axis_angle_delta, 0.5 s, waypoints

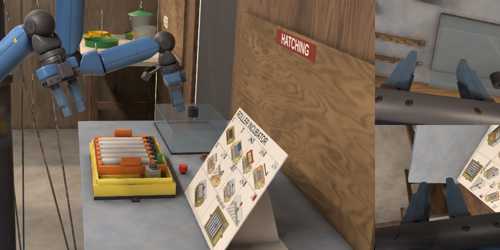R 428 -149 303, 44 9 -90, 25 94 21, 29. L 304 468 178, 18 18 -97, -73 68 0, 64. Base. Camera 1508 -1222 710, -54 79 -28, 82 58 5

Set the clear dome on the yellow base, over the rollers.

right position: 0.0 0.0 0.0
left position: -8.5 17.9 -0.6; rotation: 0.72 0.16 0.68 0.7
base: 0.0 0.0 0.0
